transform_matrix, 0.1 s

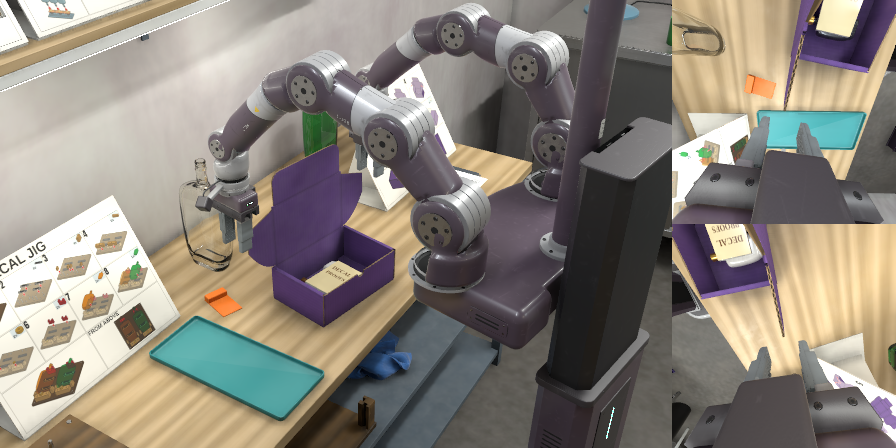R 524 -161 986, 1 0 -100, 100 -1 1, 41. L 527 258 983, 0 1 -100, -100 1 0, 40. Base. Camera -548 1128 1882, 57 -62 -53, -74 -67 -1
right matrix: 0.008 1.000 0.012 0.524 1.000 -0.008 0.000 -0.161 0.000 0.012 -1.000 0.986; gripper: 0.041
left matrix: -0.006 -1.000 0.002 0.527 -1.000 0.006 0.008 0.258 -0.008 -0.001 -1.000 0.983; gripper: 0.040
base: 0.000 0.000 0.000

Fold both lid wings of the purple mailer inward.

right matrix: 0.009 1.000 0.010 0.527 1.000 -0.010 0.001 -0.160 0.001 0.010 -1.000 0.985
left matrix: -0.006 -1.000 0.001 0.530 -1.000 0.006 0.008 0.258 -0.008 -0.001 -1.000 0.981
